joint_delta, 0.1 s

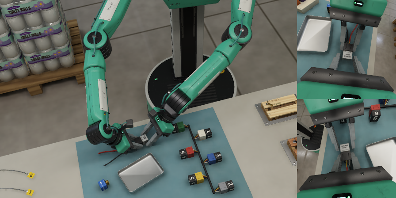R joints 78 30 -88 31 -57 92 -111, 744 -327 18, -21 57 -79, 94 33 -1, 29. L joints 71 -16 -78 34 -94 45 -30, 731 -288 19, 22 -65 -73, -94 -33 0, 41. Torso joints 625. Camera 1548 -243 1308, -62 -1 -79, 9 99 -9

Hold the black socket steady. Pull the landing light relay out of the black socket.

R500498500496500502499471 L501499500498501501499460
